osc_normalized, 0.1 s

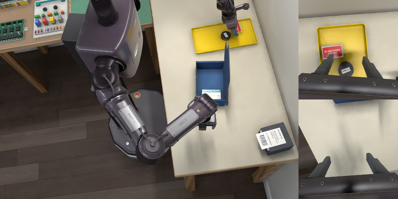R 438 -222 126, 0 -1 -100, 99 11 0, 90. L 552 361 88, 34 3 -94, 11 -99 0, 72. Base. Camera 466 -682 1561, -19 36 -91, 98 17 -14

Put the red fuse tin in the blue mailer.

[0.000, 0.000, 0.000, 0.000, 0.000, 0.000, -0.63, 0.068, 0.046, -0.013, 0.000, 0.000, 0.000, -0.30, 0.000, 0.000, 0.000]
